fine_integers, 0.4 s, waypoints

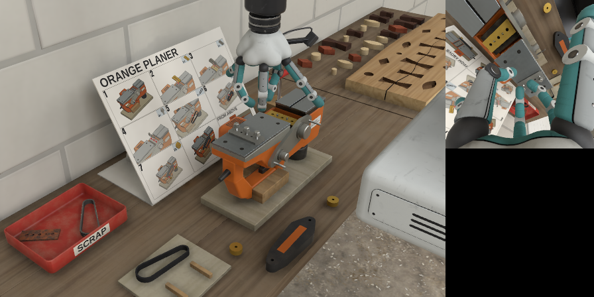R 501 -73 238, 0 -1 -100, 1 100 -1, 28, tips 0 -22 147, 111 -36 131, 13 18 147, -13 18 146, -112 -37 130. Base. Camera 0 673 698, 53 -65 -54, -78 -63 0
50070,-7349,23808,-87,-31408,234,2845,0,-2230,14683,11142,-3602,13059,1278,1816,14689,-1287,1806,14646,-11246,-3666,12953,0,0,0

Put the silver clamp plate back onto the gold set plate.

50048,-1678,22279,-87,-31411,55,2827,0,-2274,14628,11373,-3671,12823,1331,1887,14677,-1271,1801,14649,-11282,-3685,12916,6,2,0
